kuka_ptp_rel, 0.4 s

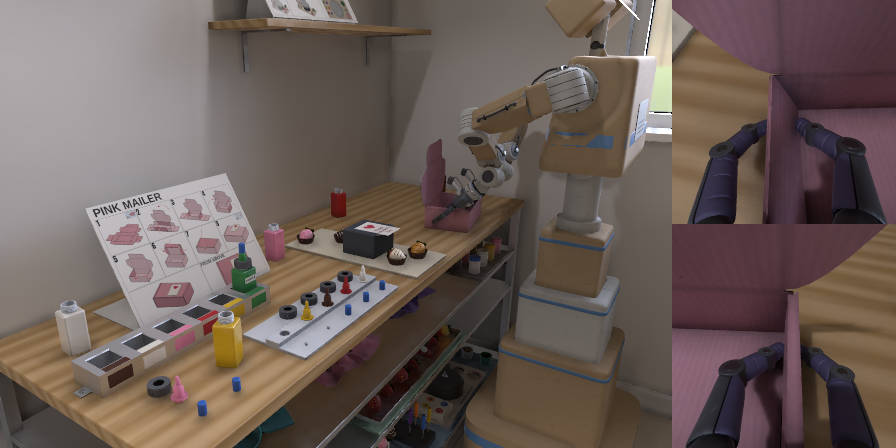R joints 74 14 -134 91 -7 -58 -138, 478 -125 23, 74 13 -66, 18 -98 0, 4, tips 0 -6 145, 0 15 146. L joints 69 -12 -123 76 -74 -59 -69, 437 83 35, 72 14 -68, 20 -98 0, 22, tips 0 20 145, 0 -19 146. Torso joints 573. Base. Camera -286 1677 578, 56 -77 -31, -81 -58 -1

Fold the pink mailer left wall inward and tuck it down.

R: PTP_REL {A1 0.03, A2 0.03, A3 0.01, A4 0.06, A5 -0.02, A6 -0.02, A7 0.00}
R: GRIP(0.0)
L: PTP_REL {A1 -1.98, A2 1.80, A3 3.04, A4 -0.45, A5 0.07, A6 -3.33, A7 -3.52}
L: GRIP(1.1)
L: SET_thumb({thumb_x 0.0, thumb_y -3.3, thumb_z -0.9})
L: SET_index({index_x 0.0, index_y 3.0, index_z -1.4})
